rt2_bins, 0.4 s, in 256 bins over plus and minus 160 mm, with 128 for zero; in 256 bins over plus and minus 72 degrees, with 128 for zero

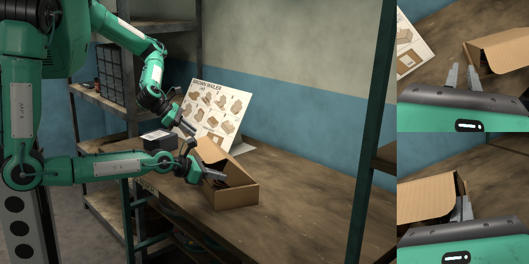R 573 -178 119, 91 18 -38, 18 -98 -3, 2. L 497 83 179, 75 -6 -65, -21 -97 -15, 20. Base. Camera 430 -1245 669, 6 94 -35, 100 -7 -1

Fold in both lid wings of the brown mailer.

0 128 128 128 128 128 128 255 145 100 155 140 163 87 116 128 128 128
